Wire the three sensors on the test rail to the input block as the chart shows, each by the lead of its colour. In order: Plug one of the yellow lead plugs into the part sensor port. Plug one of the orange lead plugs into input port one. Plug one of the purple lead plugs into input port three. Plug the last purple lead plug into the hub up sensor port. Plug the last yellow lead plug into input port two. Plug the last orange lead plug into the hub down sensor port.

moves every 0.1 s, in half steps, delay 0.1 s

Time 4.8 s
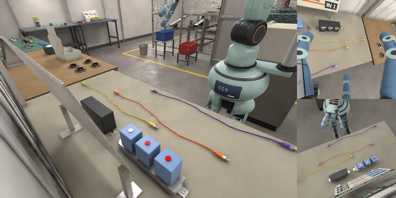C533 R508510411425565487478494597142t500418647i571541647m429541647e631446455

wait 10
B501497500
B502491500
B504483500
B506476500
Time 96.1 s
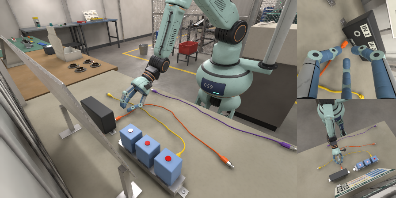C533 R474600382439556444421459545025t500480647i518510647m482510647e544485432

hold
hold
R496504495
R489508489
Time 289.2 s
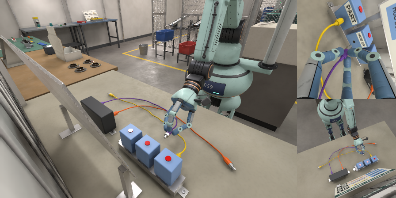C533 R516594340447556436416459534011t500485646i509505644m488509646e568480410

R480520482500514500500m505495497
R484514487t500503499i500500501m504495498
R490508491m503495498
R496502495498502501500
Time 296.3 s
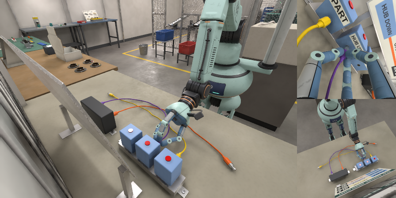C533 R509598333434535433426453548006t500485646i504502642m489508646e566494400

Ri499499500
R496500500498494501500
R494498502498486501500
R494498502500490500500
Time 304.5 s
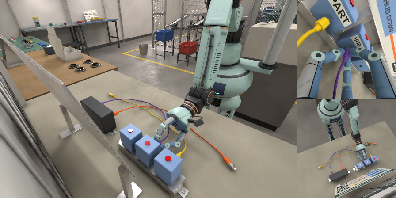C533 R507600331431533435429453552013t500485645i514508645m490508645e564498398

Rt500497500
Ri502501500
hold
Rt500498501m496501501
R501498502502500499500t500497501i501500501m495501501
R507494506505500496500i501500501m495501501
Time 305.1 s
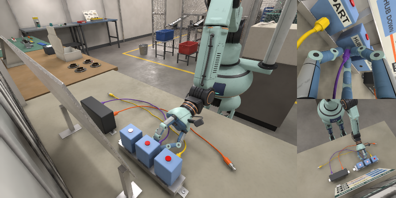C533 R507600331431533435429453551020t500482646i516510645m486510646e565497398

R508486516509504490500i501500501
R505476530513508484500t500499500
R496468545517516478500i501500500m499500500
R480464559520528475500
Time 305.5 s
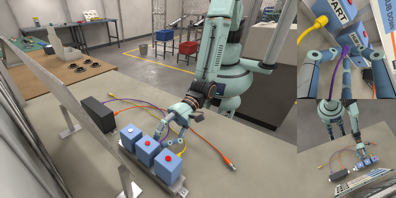C533 R508596336432544441427455551025t500479647i517510646m483510646e568487404

R466462573521536471500
R454460580518542469500
R449464584516544470500
R445474586513546472500
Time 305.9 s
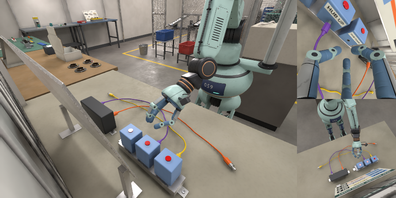C533 R499588355432567471435462566025t500479646i518510646m483510646e570475415

R438482590507550474500
R432490595505552479500
R429500598504552483500
R428508601502552489500
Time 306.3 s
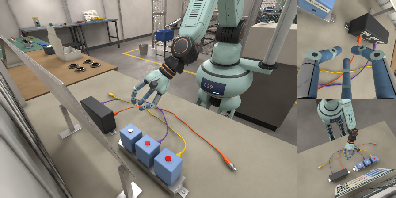C533 R486585373437577495454469583025t500480646i518510646m483510646e565473421

R427512599501550497500
R433520592503546507500
R438530590506546517500
R443536584510542526500
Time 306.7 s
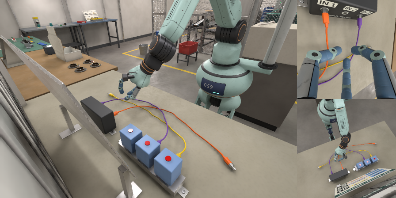C533 R471589394439577518487468594025t500480646i518510646m483510646e555480422

R447538579513538529500
R452540570515534528500
R459534561514530525500
R471524541511520517500
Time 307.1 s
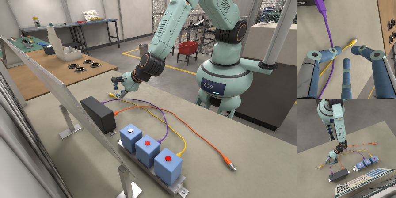C533 R460597412434562542520460590025t500480646i518510646m483510646e546493419

R482514524507512512500
R494506511
R499502503
hold
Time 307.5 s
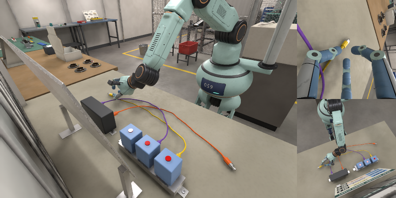C533 R457599417434556550529459586025t500480646i518510646m483510646e544497418

hold
R495504504
R488508509
R479512517
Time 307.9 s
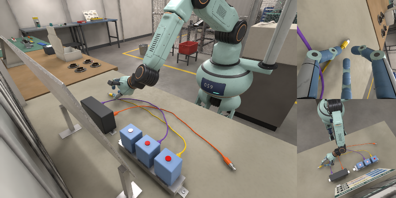C533 R455600418433556550529459586025t500480646i518510646m483510646e543498418

R474516521500498500500
R474520521
R476520520
R482522514
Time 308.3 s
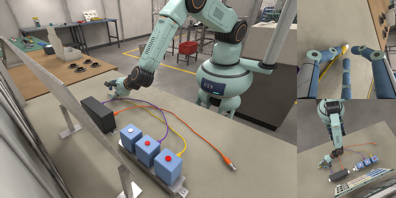C533 R450604422433556549529459586025t500480646i518510646m483510646e539502420

R488520509
R493514505
R497512503t500504500i496498500m503498500
R499512503t500503501
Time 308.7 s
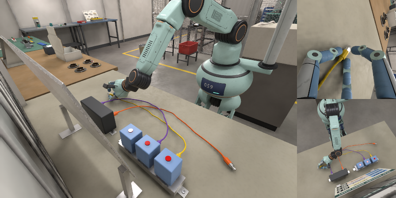C533 R448606423433556549529459586021t500483645i517510646m485511646e537505421

Rm502497501
R501510502t500497501m499497500
R501510504502500499500t500500499i496498497m503494497
Ri495498497m504494497
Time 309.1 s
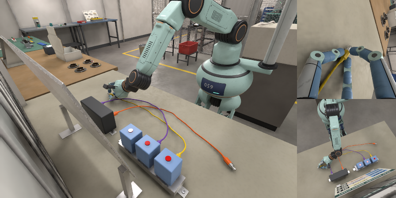C533 R448607423433555549529459586015t500486645i513507646m487510646e537505421

Rt500502500i495497498
hold
hold
hold
hold
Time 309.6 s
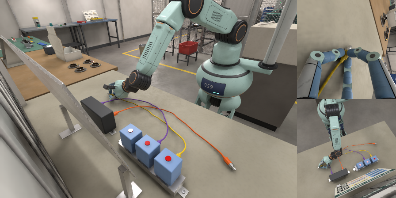C533 R448607423432555549529458586010t500487645i508505644m488511646e537505421

R501506504
R501504504
R501500502m504493497
R501496502
R499492503
R498488501t500501500i502501501m502496499
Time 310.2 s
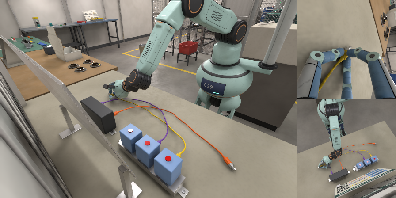C533 R448606423433555549529458586011t500485646i508505644m488509645e538504421

R500484500i503502501m500497499
R502482499t500502499
R502480499
R500480500i499500500m503497499
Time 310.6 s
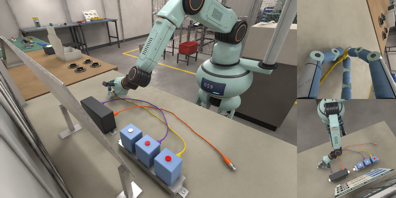C533 R448602423433555549529458586014t500485646i511506645m486509646e539501422

R500482500
R500486500
R500492500
hold
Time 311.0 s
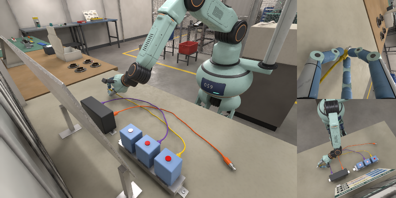C533 R448599423433555549529458586013t500485646i510506644m487509646e539499422

hold
R502496495500494500500
R505488490500486500500
R509480484500474500500
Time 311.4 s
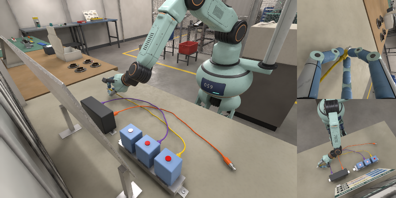C533 R448598422430555546524458587013t500485646i510506644m487509646e540497422

R513474478498466501500
R517472472498458501500
R518474469500454500500
R519480467500452500500
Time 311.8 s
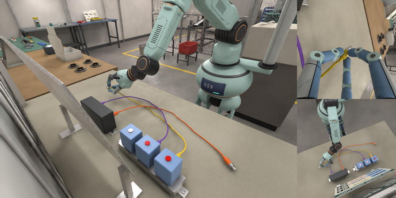C533 R452592414419555520494458591013t500485646i510506644m487509646e545487426

R519486467499450498500
R519494467499450498500
R518498469499452498500t500504499m502498499
R517498468499450498500i500499500m503497499
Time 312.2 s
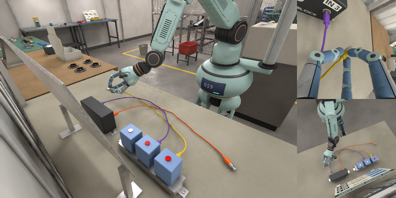C533 R456591406418556489461459582012t500485646i510506644m487509646e548481431

R517500468500450500500t500504498i499499499
R517502466500450500500t500504498m504496498
R516504464499450498500
R513510463499450498500m505495498
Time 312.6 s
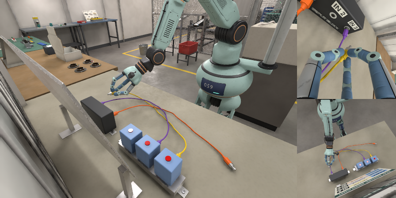C533 R460591399426557464436459565011t500486645i509505644m487510646e546479437

R510514460498452501500
R502516461498456501500
R497518465500462500500
R490518469500470500500
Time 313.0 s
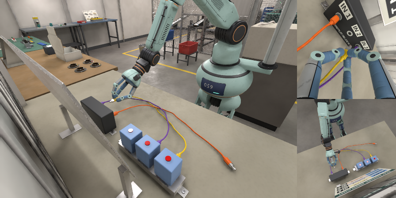C533 R462594390441557443419459542011t500486646i509505644m487510647e541483439

R486516475497478499500
R487512484497486499500t500503499i500500501m503496498
R490508491500492500500t500502499i501500501
R495502493
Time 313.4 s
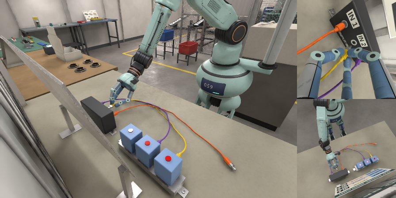C533 R460597386449557436415459532012t500486646i509505644m487510647e538488439

hold
R500500500t500503499m502496498
hold
hold
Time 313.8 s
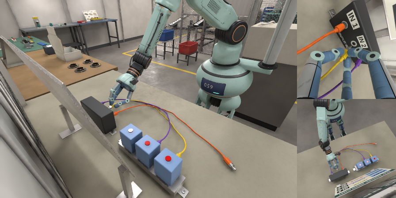C533 R460597386449557436415459532012t500486646i510505644m487509647e537488439

hold
R499500496500504500500
R495500491502508499500
R491500488502510499500
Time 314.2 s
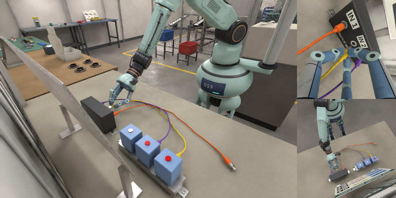C533 R459597385447557438415459534012t500486646i510505644m487509647e538488438

R489498487502512499500
R490500487502510499500
R492498490
R493500494502502499500
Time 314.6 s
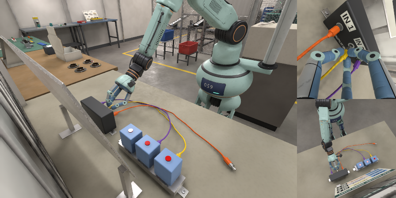C533 R457597383443558442418459539012t500486646i510505644m487509647e539489436

R496500495
hold
hold
hold
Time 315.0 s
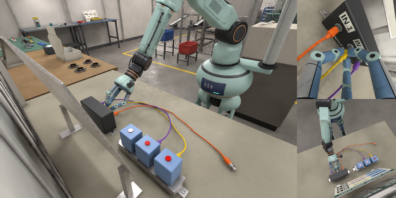C533 R457597382443559442418459539012t500486646i510505644m487509647e539489435

Rm504497498
R500500500495500504500
R500502500489500511500i499500500
R500504500484500515500
R501504502481500518500m504497498
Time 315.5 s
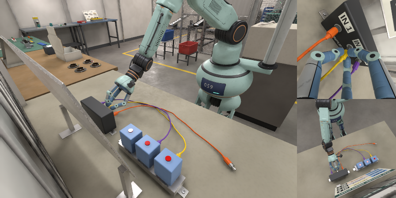C533 R457597382440551438420457542011t500486646i509505644m487509646e537491435

R499504503480500521500t500504499m505497498
R499502503482500520500m504497498
R501502502486500514500m504496498
R500502500
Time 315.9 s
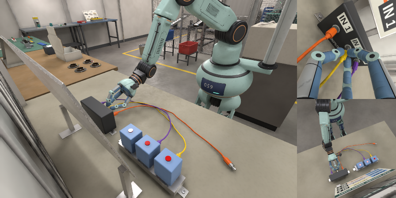C533 R457597382435536433426453547011t500486646i509505644m488510646e534497435

Rt500503498
R497500499m503496498
R497500499500496500500
R496500501500488500500
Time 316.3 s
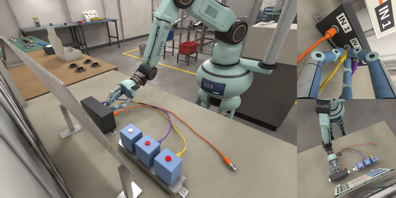C533 R456597382435534432426453547011t500486646i509505644m488510646e533497436

R494500502500486500500t500504498i499499499m504495498
Rm503496498
R500500496500506500500t500504499i498499499m505494497
R505500490500524500500t500503499i500500501m504495498
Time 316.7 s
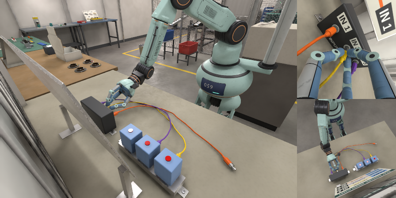C533 R456597383438534429424453545010t500486646i508504644m488510646e532498437

R507500491500526500500t500504499i499500500m505494497
R504502494500516500500t500505498i498499499m506494497
R497502499500496500500i497498498m507493496
R491500505500476500500t500507497i496498498m509492495
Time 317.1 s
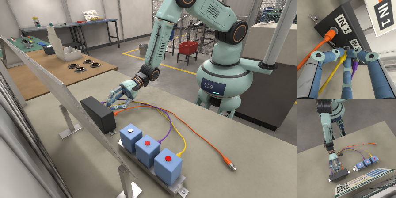C533 R457597381430534437429453553008t500486646i507504643m488509646e534497433

R490500508500474500500t500508497i496498498m510492495
R493500505500486500500
R500500496500504500500
R505500490500522500500t500508496
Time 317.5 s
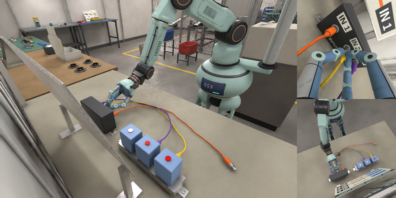C533 R456597383439534429423453544005t500487646i504502642m490510646e532498437

R505502492500526500500
R504502494
R497500499500496500500
R491500505500478500500
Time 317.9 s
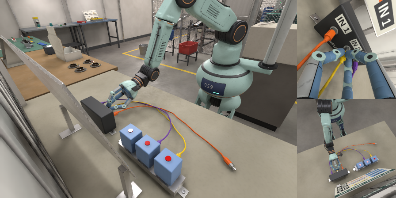C533 R457597381431534437429453552004t500487646i504502642m491510646e534497434

R492502507500474500500t500504498i499500500m505494497
Rt500505498i498499499m506495496
R502500499500502500500t500500502i503502504m500499502
R503500497500508500500t500501502
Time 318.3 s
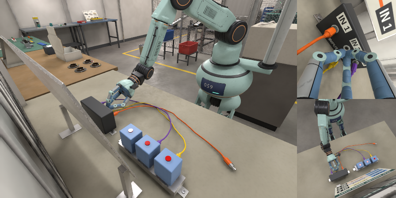C533 R456597382439534428423453544000t500491645i505502642m493505644e532498437

R501500497t500502502i502501504m501499502
Rt500504500i498499501m504498500
Rt500505500i496498501m504497500
Rt500503498i497499498m503498498
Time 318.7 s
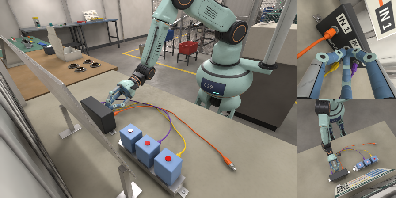C533 R456597382437534430425453546000t500492647i507504647m493504647e533498436

Rt500506498i494497497m506496497
Rt500506497m507496496
R501500502502500499500t500504498i496498498m504497497
R504498505503500497500t500496499i503501499m498501499
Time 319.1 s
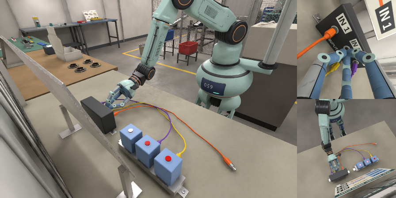C533 R456597382437535431424453545000t500493647i507504647m493504647e533498436

R511492511506500493500t500489499i509505499m491505499
R515488516510500492500t500488500i511506500m489506500
R519486521513500489500t500491500
R522486524514500486500
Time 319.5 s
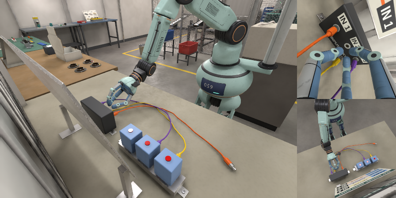C533 R460595386440544434421455542023t500480647i517509647m483509647e536491438

R521486522514500486500
R518488519513500489500
R515490516511500489500
R511494511508500493500
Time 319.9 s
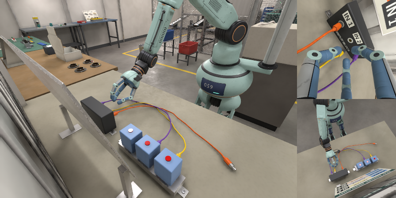C533 R463593390443554438418458539025t500480646i518510647m482510647e541484440

R504496505505500496500
hold
R500500500
hold
hold
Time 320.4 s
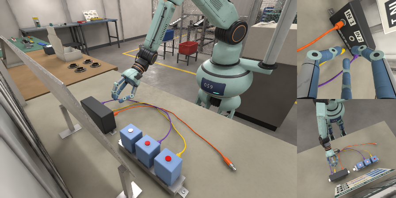C533 R464593391444556439417458538025t500480646i518510647m482510647e542482441

R500502500500502500500
R500506500500508500500
R499514503500514500500
R498520505500522500500
R496522506500526500500
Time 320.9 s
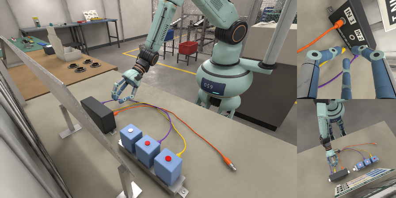C533 R463595391440556443420459544025t500480646i518510647m482510647e542484438

R498522505500526500500
R498520505500522500500
R500514504500516500500
R500508504500510500500
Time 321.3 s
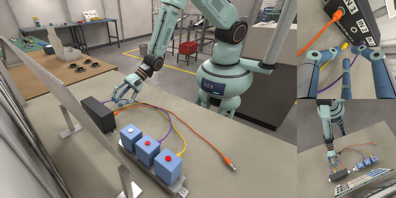C533 R463599393431556454429459557025t500480646i518510647m482510647e542486434

R501504502
hold
hold
R499500498
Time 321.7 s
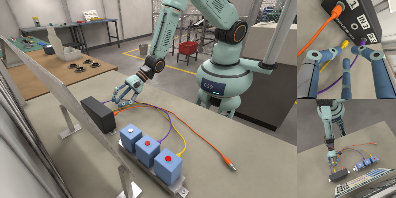C533 R463600393430556456431459559025t500480646i518510647m482510647e542486434

R494502496
R486506492
R477510485
R471514481
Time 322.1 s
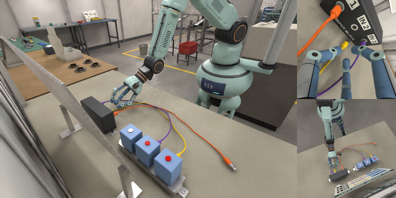C533 R460601391430556456431459559025t500480646i518510647m482510647e541488433

R471518481500502500500
R472518483
R480520488
R486520492
